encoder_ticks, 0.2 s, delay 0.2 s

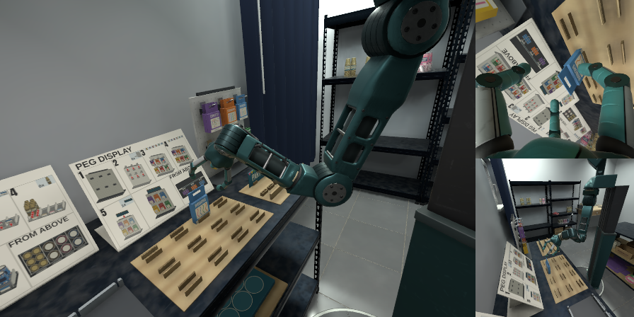R joints -64 14 114 -60 -90 -96, 412 343 154, 54 32 -78, -78 55 -31, 88, tips 0 -52 152, 45 26 152, -45 26 153. Torso joints 693. Base. Camera -236 462 462, 88 -31 -37, -37 -92 -11
1324,2205,3342,1367,1023,961,88,0,-52,152,45,26,152,-45,26,153,693,0,0,2048

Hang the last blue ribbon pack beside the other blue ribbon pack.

1245,2194,3239,1329,1019,1092,88,0,-53,152,45,26,152,-45,26,153,693,0,0,2048
